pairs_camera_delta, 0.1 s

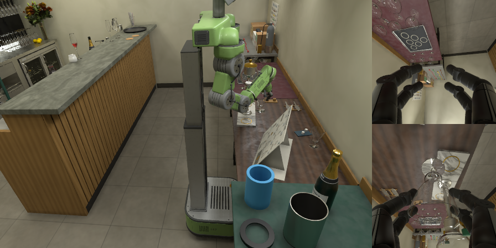R 522 -188 1668, 11 48 87, -99 1 12, 55, tips 19 -36 146, 18 34 146, -18 39 146, -18 -40 147. L 320 -732 2049, 30 23 93, -93 -13 33, 42, tips 18 29 147, 18 -29 147, -18 -28 146, -18 28 146. Base. Camera 1022, -7 -84 -53

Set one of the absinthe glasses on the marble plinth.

R: position x=-26 y=+24 z=+37 rotation rx=+0.5 ry=+0.4 rz=+0.3 grip=-15 thumb thumb_x=+0 thumb_y=+10 thumb_z=-2 index index_x=+0 index_y=-18 index_z=-4 middle middle_x=+0 middle_y=-15 middle_z=-3 ring ring_x=+0 ring_y=+16 ring_z=-2 | L: position x=+0 y=+0 z=+0 grip=-1 thumb thumb_x=+0 thumb_y=+0 thumb_z=+0 index index_x=+0 index_y=-1 index_z=+0 middle middle_x=+0 middle_y=+0 middle_z=+0 ring ring_x=+0 ring_y=+0 ring_z=+0 | base forward=+0 left=+0 turn_left=+0.0
